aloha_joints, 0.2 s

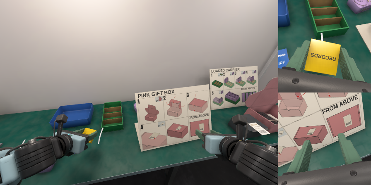R joints 72 55 -54 137 21 -80 -116, 516 -216 187, 82 9 -57, 10 -99 -1, 50. L joints 46 64 -35 141 19 -69 -122, 481 274 150, 80 -9 -59, -11 -99 -1, 54. Torso joints 403. Base. Camera 203 12 568, 83 11 -55, 13 -99 0
[0.800, 1.117, -0.609, 2.456, 0.338, -1.203, -2.126, 0.49, 1.253, 0.955, -0.949, 2.391, 0.368, -1.391, -2.026, 0.45, 0.403, 0.000, 0.000, 0.000]

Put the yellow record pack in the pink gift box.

[0.801, 1.116, -0.610, 2.457, 0.337, -1.205, -2.126, 0.45, 1.253, 0.957, -0.948, 2.392, 0.368, -1.389, -2.026, 0.45, 0.403, 0.001, -0.019, 0.007]
